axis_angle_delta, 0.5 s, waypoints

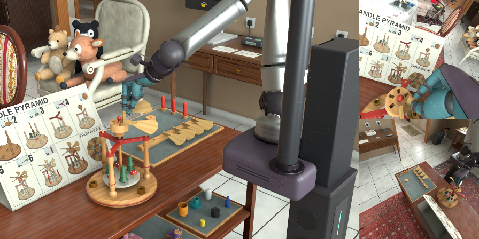R 464 252 272, 7 32 -95, 99 -9 4, 0, tips 15 37 125, 16 54 126, 7 45 64, -10 42 58, -22 41 52. Base. Camera -508 1060 790, 62 -67 -40, -73 -68 1

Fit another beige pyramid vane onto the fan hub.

position: 0.0 0.0 -0.6; rotation: -0.65 0.72 -0.23 0.1; gripper: 0.0; thumb: 0.1 0.8 -0.2; index: 0.2 -0.9 -0.3; middle: 0.0 0.0 0.0; ring: 0.0 -0.1 0.0; little: 0.1 -0.1 0.1
base: 0.0 0.0 0.0
